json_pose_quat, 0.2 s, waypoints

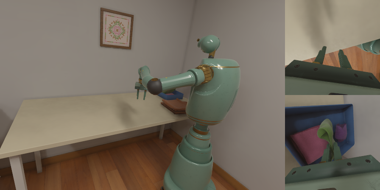R 478 -486 133, 56 -33 -76, 66 -39 64, 9. L 455 269 185, 1 0 -100, -87 -50 -1, 40. Base. Camera -84 1198 564, 47 -83 -31, -85 -52 11
{"right": {"position": [0.478, -0.486, 0.133], "rotation": [0.298, 0.815, 0.466, 0.170], "gripper": 0.009}, "left": {"position": [0.455, 0.269, 0.185], "rotation": [0.004, -0.865, 0.502, -0.004], "gripper": 0.040}, "base": [0.000, 0.000, 0.000]}

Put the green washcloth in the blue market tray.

{"right": {"position": [0.466, -0.479, 0.123], "rotation": [0.296, 0.816, 0.467, 0.170], "gripper": 0.005}, "left": {"rotation": [0.003, -0.863, 0.505, -0.005]}, "base": [0.000, 0.000, -0.001]}
